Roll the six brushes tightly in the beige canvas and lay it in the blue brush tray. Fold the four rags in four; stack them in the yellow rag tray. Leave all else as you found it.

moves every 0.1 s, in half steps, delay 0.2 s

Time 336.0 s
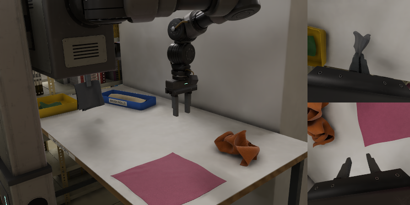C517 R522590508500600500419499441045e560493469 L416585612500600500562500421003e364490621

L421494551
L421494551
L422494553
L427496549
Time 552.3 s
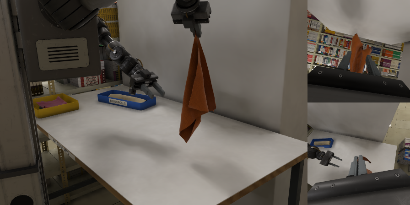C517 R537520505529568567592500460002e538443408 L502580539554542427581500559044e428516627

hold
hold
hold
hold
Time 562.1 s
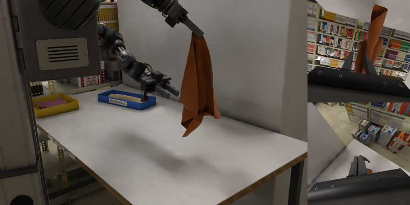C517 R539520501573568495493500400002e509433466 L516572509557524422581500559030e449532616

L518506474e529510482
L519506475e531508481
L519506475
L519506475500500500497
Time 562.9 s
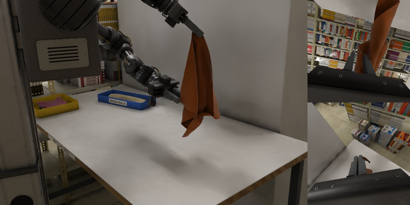C517 R539520501573568495493500400002e509433466 L523575500557524421581500559025e459537609

hold
hold
L499500498500500500489
hold
hold
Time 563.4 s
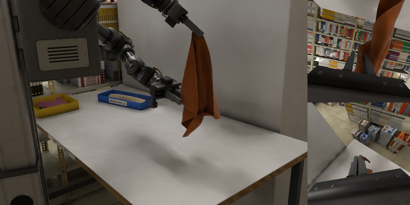C517 R539520501573568495493500400002e509433466 L524575498557524422581500559025e460538607

hold
L500498500500500500486
hold
hold
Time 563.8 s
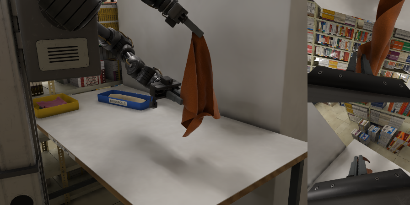C517 R539520501573568495493500400002e509433466 L524575498557524422581500559007e460538607

L500500500
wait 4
R499500498501502502500 L498500501501500502500
R498502491502508506500 L493496508505500504500
R499504483501514512500e502488486 L487490515509500505500
R499508476502522519500e497480480 L478486524513500510500
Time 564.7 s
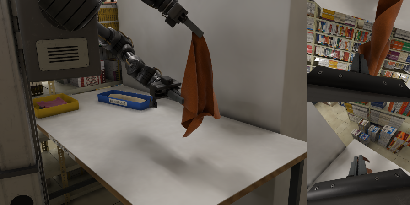C517 R539520501573568495493500400002e509433466 L524575498557524422581500559002e460538607

R498512471506528524500e496478475 L473482531516500511500
R495516471507530525500e504482472 L470482533517500512500
R494516469507530525500e506484472 L472480532518500514500
R492518471508530524500e511488471 L472480532519500515500
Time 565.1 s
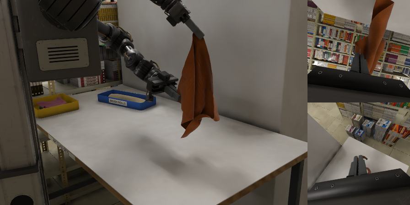C517 R539522497564576487480501402002e509430463 L521573503556533424581500559002e459531612

R491520472511532524500e523496467 L473478534519502515500
R489522473511532524500 L473478531522504516500
R488522471511532524500 L473474531523504517500
R486524473510530523500 L472474529526506518500
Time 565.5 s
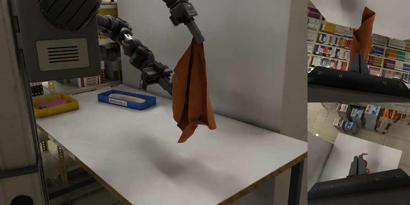C517 R538526492547586481460502408002e511428457 L515569509552547429581500559002e459519617

R482526471511532524500 L472474529528506519500
R480528470510532523500 L471474525528506519500e543392487
R477530470512532521500 L470472523529506521500
R474530470512530521500 L472472519528508524500
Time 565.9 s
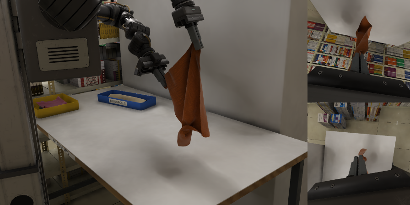C517 R535530486529594479441500419002e520431449 L510564515544564437582500557002e463502619

R472528471512528521500 L473472518527508525500
R481520479507520515500e537526463 L483482511519506518500
Re519516485 L492494503
hold
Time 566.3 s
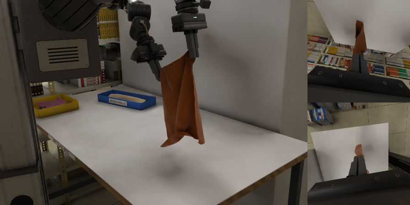C517 R530536481510598483426496433002e529437439 L504558520531580448585502553002e471481613

hold
hold
hold
hold
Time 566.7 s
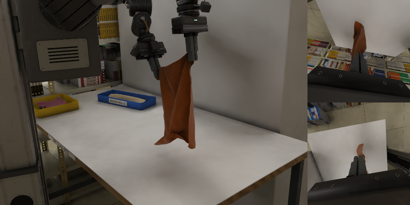C517 R529537480507598483424495436002e532439437 L503558521527583451585503552002e473477611

R502500496 L501498494
hold
R500500500
hold
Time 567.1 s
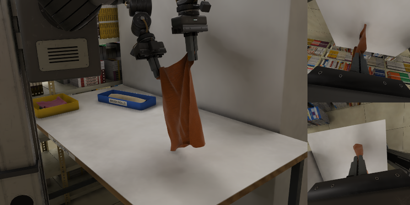C517 R529537479507598484424495436002e532439437 L503557520527583451585503552002e473477611

hold
hold
hold
hold
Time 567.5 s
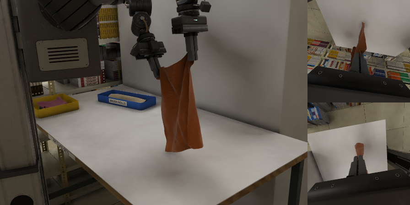C517 R529537479507598483424495436002e532439437 L503557520527583451585503552002e473477611

R486510488503512508500 L490490503512506509500
R474520477507522515500 L479480506522510518500
R466524466508522519500 L474472502530510525500
R466522463505516519500 L472474496529510528500
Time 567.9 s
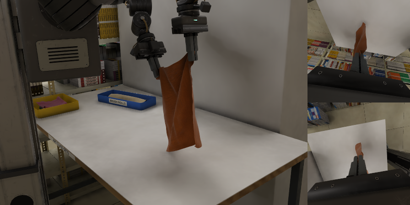C517 R528538479505599484422494437002e533439436 L502557520525584452586503551002e474475610

R462520464499512518500 L468476495528510529500
R460518468498512517500 L462478497525510532500
R459514473498512517500 L458480492522510531500
R458514472499510516500e514518469 L456480486520510532500e532454427
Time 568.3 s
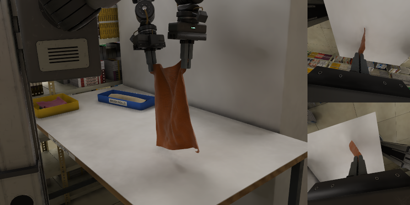C517 R522543472491599487416486447002e538445427 L497552520507595469588509546002e481459597

R458514469498510517500 L456484479519512534500
R459512466498510517500 L455488474517510532500
R457508470497506515500 L452492474510506525500
R455508474495502514500 L452494477500504520500
